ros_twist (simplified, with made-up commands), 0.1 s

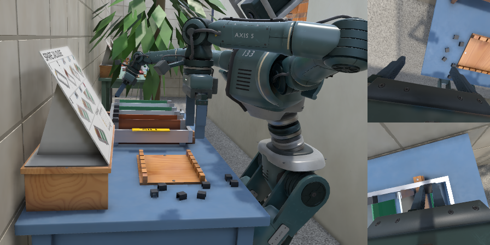R 529 -670 134, 51 0 -86, 1 -100 0, 18. L 338 362 224, 0 1 -100, 0 -100 -1, 110. Base. Camera 496 1151 417, -16 -96 -22, -99 15 5

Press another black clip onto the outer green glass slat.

right_twist: {linear: {x: -0.003, y: -0.004, z: -0.044}, angular: {x: 0.01, y: 0.05, z: 0.00}}
right_gripper: {position: 0.000}
left_twist: {linear: {x: 0.000, y: 0.000, z: 0.000}, angular: {x: 0.00, y: 0.00, z: 0.00}}
left_gripper: {position: 0.110}
cmd_vel: {linear: {x: 0.000, y: 0.000}, angular: {z: 0.00}}
